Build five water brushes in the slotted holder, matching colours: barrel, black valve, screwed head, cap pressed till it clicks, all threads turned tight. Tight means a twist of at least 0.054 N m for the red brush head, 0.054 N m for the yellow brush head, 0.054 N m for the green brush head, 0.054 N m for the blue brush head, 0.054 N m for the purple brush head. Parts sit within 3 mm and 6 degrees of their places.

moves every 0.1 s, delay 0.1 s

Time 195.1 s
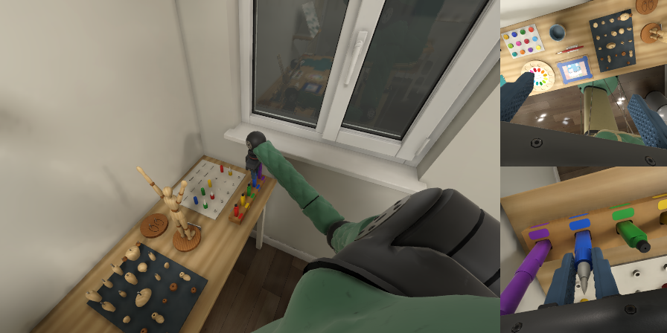C544 R505693430500600500448499414021e579668331 L362529281500600500580500560110e330497161 E463543

R500498500500483500500
R501498500500461500500
R502498500500449500500e530473525
R502498500500443501500
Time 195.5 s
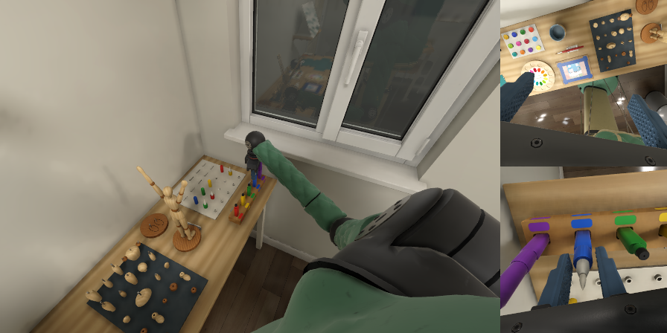C544 R504693430500600500489500401029e586662336 L362529281500600500580500560110e330497161 E463543

R502498500500441501500
R500499499500441501500
R500499499500442500500
R501498499500441500500
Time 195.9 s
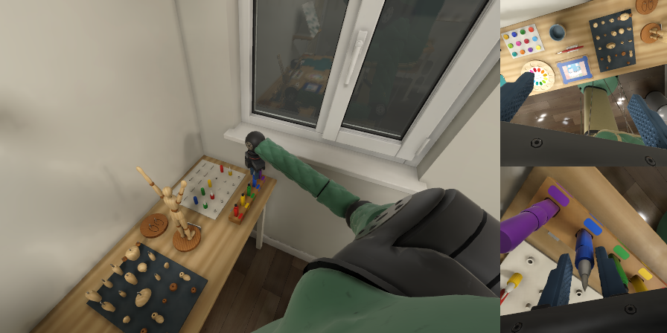C544 R504693430500600500567500426029e598650345 L362529281500600500580500560110e330497160 E463543

R501498499500442501500
R501498499499441501500
R501498499500442500500
R501498500500441500500
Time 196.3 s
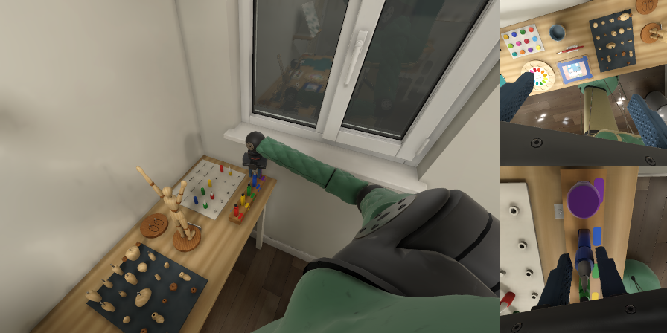C544 R504693430500600500600500498029e605639353 L362529281500600500580500560110e330497160 E463543

R500499499500441500500
R500498499500442501500
R500498499500441501500
R500498499500442500500
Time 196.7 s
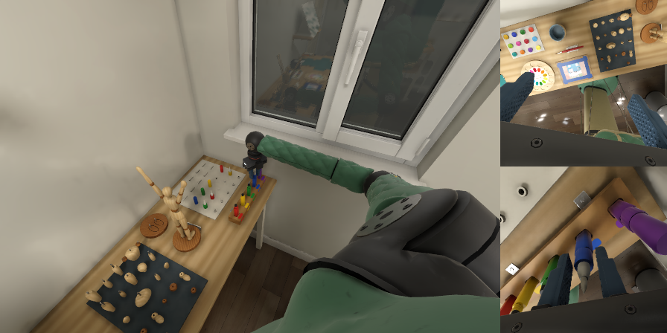C544 R504693430500600500568500574029e609629358 L362529281500600500580500560110e330497160 E463543

R500498499500444500500
R501497499500452500500
R500498499500465500500
R500498499500481500500
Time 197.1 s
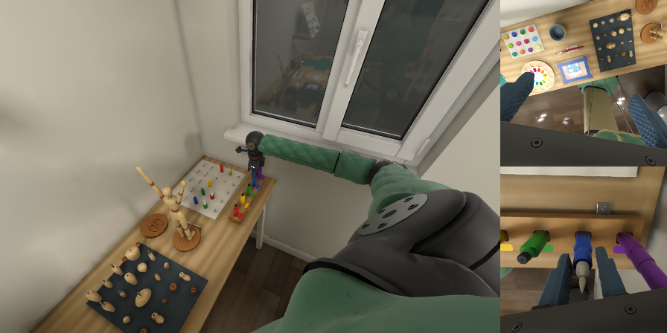C544 R504693430500600500509500600029e611623362 L362529281500600500580500560110e330497160 E463543

hold
hold
hold
R500499499500511500489
R500499499500525500500
